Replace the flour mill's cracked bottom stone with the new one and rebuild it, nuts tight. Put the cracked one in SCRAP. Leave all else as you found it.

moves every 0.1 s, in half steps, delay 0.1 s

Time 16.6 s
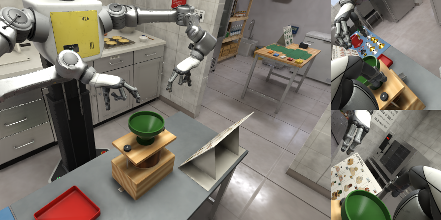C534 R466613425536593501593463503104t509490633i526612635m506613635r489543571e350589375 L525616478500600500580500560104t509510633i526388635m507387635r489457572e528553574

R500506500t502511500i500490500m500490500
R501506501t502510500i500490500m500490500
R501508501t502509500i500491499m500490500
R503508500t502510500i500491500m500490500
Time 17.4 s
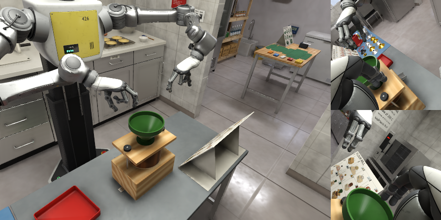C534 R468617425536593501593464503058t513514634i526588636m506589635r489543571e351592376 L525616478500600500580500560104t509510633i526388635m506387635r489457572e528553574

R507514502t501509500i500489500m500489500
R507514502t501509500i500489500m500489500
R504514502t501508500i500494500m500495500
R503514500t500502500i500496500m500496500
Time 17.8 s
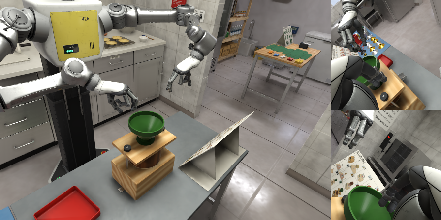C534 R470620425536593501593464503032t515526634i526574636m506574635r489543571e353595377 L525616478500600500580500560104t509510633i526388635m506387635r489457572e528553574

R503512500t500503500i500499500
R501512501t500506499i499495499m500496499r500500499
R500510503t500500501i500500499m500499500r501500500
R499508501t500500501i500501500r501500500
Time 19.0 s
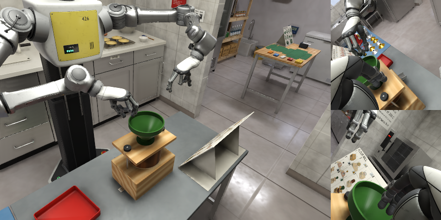C534 R471626425536593501593463503022t515532634i526570635m506570635r489543572e353599379 L525616478500600500580500560104t509510633i526388635m506387635r489457572e528553574

R497510500
R496522498
R497528500
R497528500
R497526500
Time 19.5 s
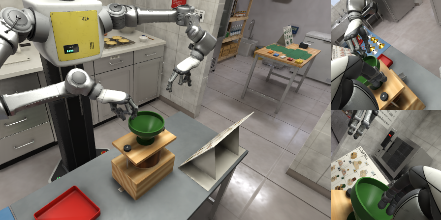C534 R471630425536593501593464503022t515532634i526570635m506570635r489543572e352602380 L525616478500600500580500560104t509510633i526388635m506387635r489457572e528553574

R499520501e501508504
R499508501
hold
hold
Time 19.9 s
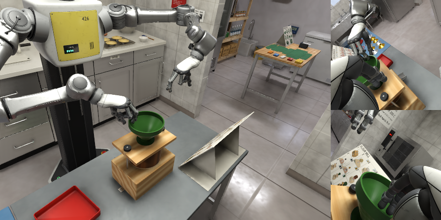C534 R471634425537593501593463503022t515532634i526570635m506570635r489543572e351604381 L525616478500600500580500560104t509510633i526388635m506387635r489457572e528553574

hold
Rt500502500i500496500m500496500
Rt501504500i500495500m500495500
Ri500495500m500495500
Rt501503501i500495500m500495500
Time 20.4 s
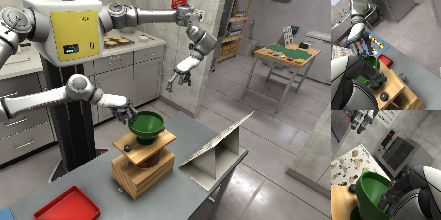C534 R471634425537593501593463503016t516534634i526566636m506566635r489543572e351604381 L525616478500600500580500560104t509510633i526388635m506387635r489457572e528553574

Rt500503501i500495500m500495500
Rt501504501i500494500m500499500
Rt501506500i500494500
Rt501507500i500499500
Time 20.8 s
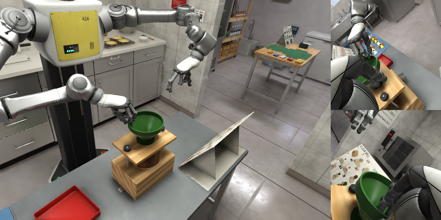C534 R471634425537593501593463503007t516538635i526561636m506562636r489543572e351604381 L525616478500600500580500560104t509510633i526388635m506387635r489457572e528553574

Rt501506499
Rt501509497i499493498m500495498r500500499
Rt502523489i496482493m500487494r500500497
Rt505537479i494474488m499480489
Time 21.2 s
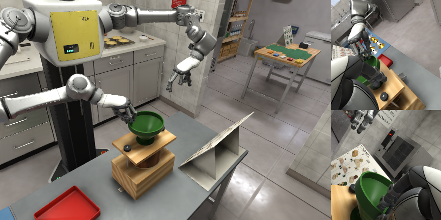C534 R471634425536593501593463503001t517544634i526560636m506562635r489543571e351604381 L525616478500600500580500560104t509510633i526388635m506387635r489457572e528553574

Rt506541474i493474486m498480488r500500497
Rt505541475r500500497
Rt505540476i494474487r500500497
Rt505539476r500500497
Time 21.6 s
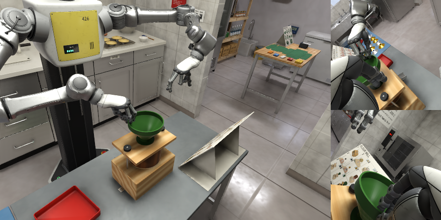C534 R471634425536593501593464503000t518546633i526559636m508560634r489543567e351604381 L525616478500600500580500560104t509510633i526388635m506387635r489457572e528553574

Rt505540476r500501497
R497490500t505539476r500501497
R497476500t505539476r500501497
R496462501t505539476r500501497
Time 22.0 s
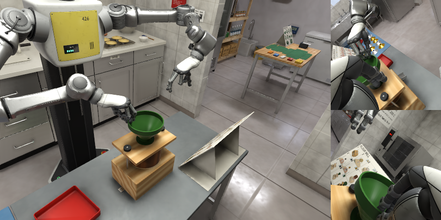C534 R471633425536593502593464503000t518546633i526559636m509560634r489544563e351604381 L525616478500600500580500560104t509510633i526388635m506387635r489457572e528553574

R497454503t505539476m497480488
R500442497499504499500t505539476r500501499
R510428488499508499500t505539476r500501499
R522430468500510500500t505539476i494473486
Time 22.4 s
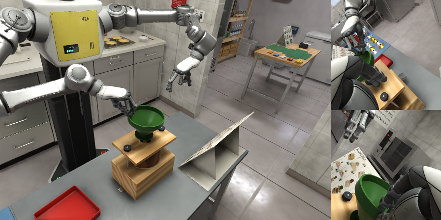C534 R471623424536593500593464501000t518546633i525560636m505560635r489546561e353598379 L525616478500600500580500560104t509510633i526388635m506387635r489457572e528553574

R536446444500514500500t505539477m500481489
R541474418499518499500t505539477e517472492
R535504398500524497500t504539477e506490497
R519534389500528497500t504539477m498480488e491518505
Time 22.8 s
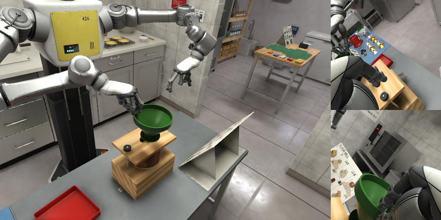C534 R479615410536593496593464491000t518546633i526559636m507560635r489546560e358590376 L525616478500600500580500560104t509510633i526388635m506387635r489457572e528552574

R499558391499530499500t504539477
R482578402499532499500t504539477
R470592416497534497500t504539477
R462604431497534497500t504538477
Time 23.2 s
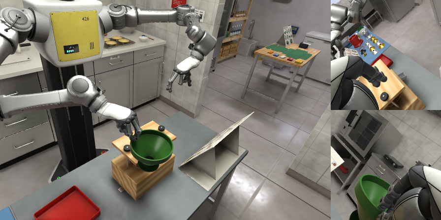C534 R479628388534593489589464471000t518546633i526559636m507560635r489546560e354596378 L525616478500600500580500560104t509510633i526388635m507387635r489457572e528553574

R461614444499534499500t504538477e472584543
R462620456499532499500t504538477e480584549
R466624466499530499500t504538477e487588556
R470628477499528499500t504538477e494590563
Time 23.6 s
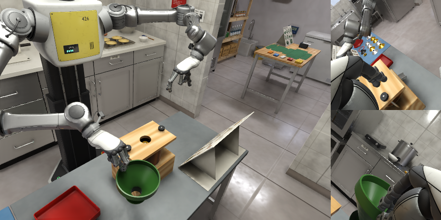C534 R472652376531593482579464451000t518546633i526559636m507560635r489546560e348612386 L525616478500600500580500560104t509510633i526388635m506387635r489457572e528553574

R476630487496526498500t504538477e504586568
R482622492496522498500t503538477e511576567
R489608500499516499500t503538477e517564561
R494582503499510499500t503538477e516546546
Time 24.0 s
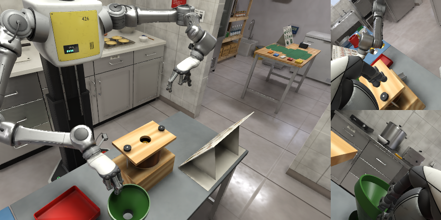C534 R468677372527593476570464438000t518546633i526559636m507560635r489546560e348628398 L525616478500600500580500560104t509510633i526388635m506387635r489457572e528553574

R496550504t503538478e513526529
R496530504t503538478e508514517
R496520504t503538478
R496512501t503538478
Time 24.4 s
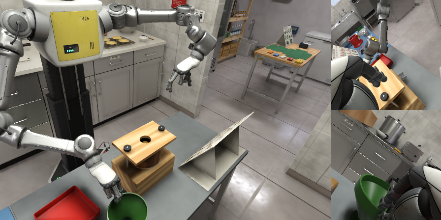C534 R468688372527593475568464436000t518546633i526559636m507560635r489546560e350635405 L525616478500600500580500560104t509510633i526388635m506387635r489457572e528552574

R497504500t503538478i493473486
Rt503538478
Rt503538478
Rt503538477
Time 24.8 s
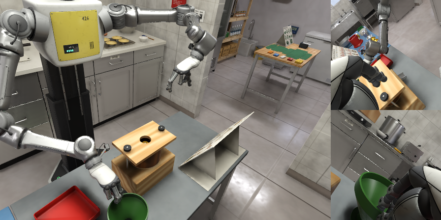C534 R468689372527593475568463436000t518546633i527559636m507560635r489546560e350636406 L525616478500600500580500560104t509510633i526388635m506387635r489457572e528552574

Rt501521491i496486495m499490495 L495502494500504500500t501495501i500504501m500503500
R499500501500502500500t500501500i499500500m500499500 L489510486500510500500t501491501i500508501m500507500
Rt500499500i500501500m500501500 L482518473500520500500t502489500i500510500m500510500
R497500500500500500500 L477526461500532500500t502490500i500510500m500511500
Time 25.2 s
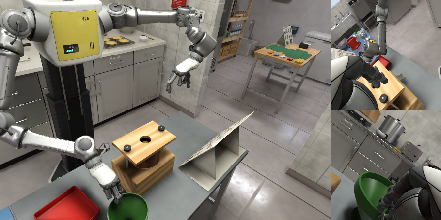C534 R468689372527593475567463436000t517544634i527560637m507561635r489546560e350636406 L524618476500600500583500556093t510503634i526394636m506392635r489457572e529554572

Rt500500499i500501499m500501499 L473530451500544500500t502491500i500509500m500511500
L470528448501552499500t502490500i500510500m500511500
R497490500t499496500i500505500m500505500r500500501 L470524448500554497500t502490500i500510500m500510500e503528398
R499472501t498490500i499509499m500509500r500498505 L472522453499556499500t502489500i500510499m500510500e496522394
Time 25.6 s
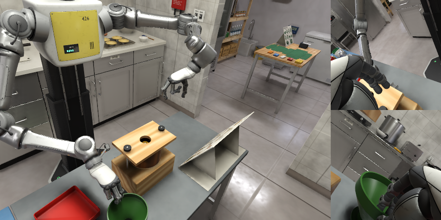C534 R468689372527593475567463436003t517543633i527562636m507563635r489546560e350636406 L519624466499600500597500526067t512490634i526407636m506407635r489457572e531561556

R499454501t498487500i498511499m500512500r500499506 L472522455500556500500t502490500i500510500m500511500
R499444501t498487500i499510499m500511500r500499506 L473522457500556500500t502491500i500510500m500511500
R498438507503502503500t498490500i500507500m500508500r500499506e502482470 L473528457500556497500t500498500i500503500m500502500r500500499
R502420517505506506500t499494501m500503501r500499505e514476465 L474526455500556497500t501482496i499510498m500508497r500500497
